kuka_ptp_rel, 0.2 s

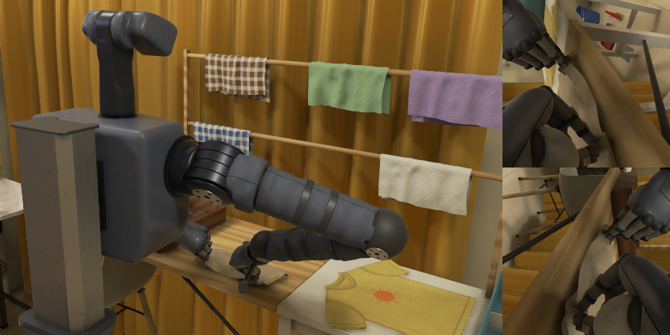R joints 46 72 -99 137 -11 -33 15, 362 -169 30, 64 -8 -77, 12 99 0, 0, tips 15 39 123, 16 54 124, 6 44 65, -10 43 58, -21 41 52. L joints 32 40 -75 127 -164 47 157, 387 4 31, 64 -7 -77, 12 99 0, 0, tips 15 -40 123, 16 -54 125, 7 -44 65, -10 -42 58, -21 -41 52. Torso joints 702. Base. Camera -715 -689 680, 86 43 -28, 46 -89 4

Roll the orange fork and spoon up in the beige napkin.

R: PTP_REL {A1 -0.29, A2 -0.02, A3 -0.06, A4 -0.07, A5 -0.56, A6 0.00, A7 0.31}
L: PTP_REL {A1 -2.11, A2 -0.30, A3 1.95, A4 0.09, A5 0.37, A6 0.34, A7 -1.94}
SET_torso({t1 -0.8})
